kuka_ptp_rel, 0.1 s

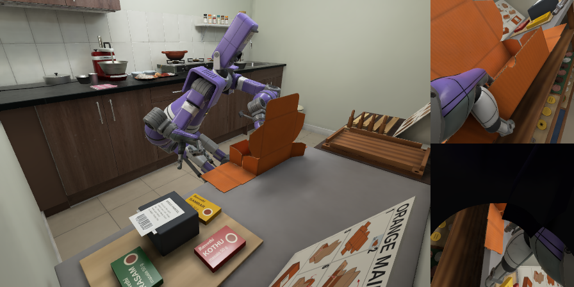R joints 11 29 90 115 87 -97 -86, 242 -573 818, 46 -44 -77, 77 63 11, 72, tips 15 -12 123, 15 105 124, 6 43 75, -10 40 66. L joints 116 -7 -91 93 44 -58 52, 436 -285 768, 8 -14 -99, -52 84 -17, 45, tips 15 -8 122, 13 -92 125, 6 -44 69, -10 -41 61. Torso joints 236. Base. Camera 585 -1213 1238, -34 84 -43, 93 37 0

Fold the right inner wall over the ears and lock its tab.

R: PTP_REL {A1 -1.86, A2 -0.98, A3 0.51, A4 -1.68, A5 2.85, A6 0.58, A7 -5.96}
R: GRIP(71.1)
L: PTP_REL {A1 0.07, A2 -0.01, A3 0.04, A4 0.04, A5 0.03, A6 -0.06, A7 0.01}
L: GRIP(41.9)
